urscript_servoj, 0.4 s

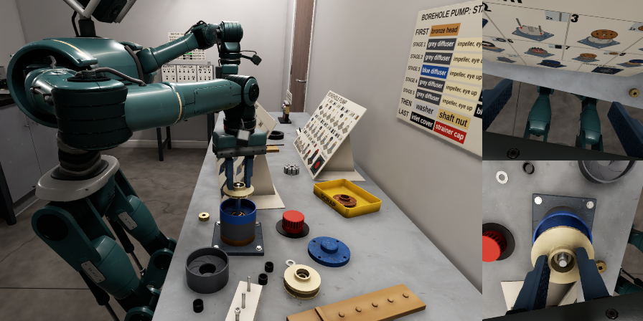R joints 91 56 -91 110 -90 90 -53, 431 -243 160, -1 -1 -100, -96 -29 1, 31. L joints 116 33 -98 107 -68 89 -108, 404 101 280, 0 0 -100, 0 -100 0, 110. Torso joints 414. Base. Camera 425 -850 457, 2 93 -37, 100 -1 1
servoj([1.5840, 0.9693, -1.5923, 1.9193, -1.5659, 1.5686, -0.9190]) # right
rq_move(184) # right
servoj([2.0183, 0.5772, -1.7186, 1.8686, -1.1860, 1.5600, -1.8779]) # left
rq_move(0) # left
set_torso([0.414])
set_base([0.000, 0.000, 0.0000])

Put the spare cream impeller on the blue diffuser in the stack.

servoj([1.5810, 0.9683, -1.6176, 1.9186, -1.5766, 1.5433, -0.9187]) # right
rq_move(194) # right
servoj([2.0152, 0.5772, -1.7207, 1.8709, -1.1896, 1.5565, -1.8767]) # left
set_torso([0.416])
